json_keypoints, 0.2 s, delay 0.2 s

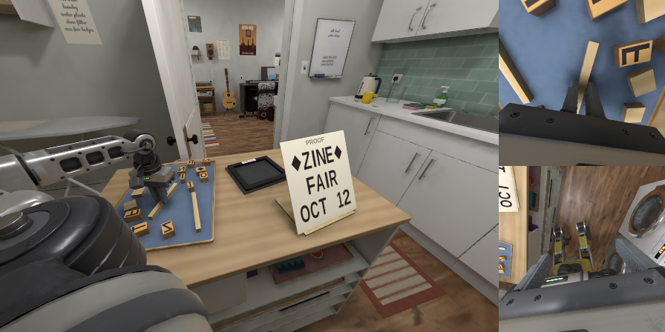R 300 -163 429, 0 0 -100, 0 -100 0, 110. L 189 564 25, 0 0 -100, -63 78 0, 13. Base. Head 45 32. Camera 104 63 414, 60 60 -52, 71 -71 0
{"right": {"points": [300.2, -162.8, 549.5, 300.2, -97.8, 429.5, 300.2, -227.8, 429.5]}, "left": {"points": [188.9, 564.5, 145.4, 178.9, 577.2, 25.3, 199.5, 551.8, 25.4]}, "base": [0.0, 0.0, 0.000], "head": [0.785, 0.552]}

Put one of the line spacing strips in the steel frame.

{"right": {"points": [300.1, -162.8, 549.6, 300.2, -97.8, 429.6, 300.2, -227.8, 429.6]}, "left": {"points": [190.2, 564.3, 170.5, 181.5, 575.3, 50.4, 199.5, 553.3, 50.5]}, "head": [0.784, 0.552]}
